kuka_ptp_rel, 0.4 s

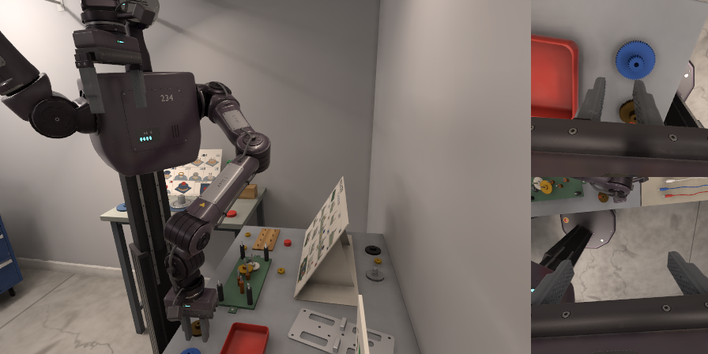R joints 170 31 -121 117 -80 65 125, 333 -141 605, 0 0 -100, 59 -81 0, 110. L joints 64 -7 -105 61 -68 -17 109, 403 -91 63, 0 1 -100, -76 -65 0, 32. Torso joints 937. Base. Camera 943 -300 622, -73 61 -30, 65 76 -5

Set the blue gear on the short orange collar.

R: PTP_REL {A1 -0.16, A2 -0.19, A3 -0.04, A4 -0.19, A5 0.07, A6 -0.04, A7 -0.02}
L: PTP_REL {A1 0.00, A2 0.03, A3 0.00, A4 -0.12, A5 0.05, A6 0.10, A7 -0.15}
SET_base({forward 0.0, left -0.1, turn_left -4.27})
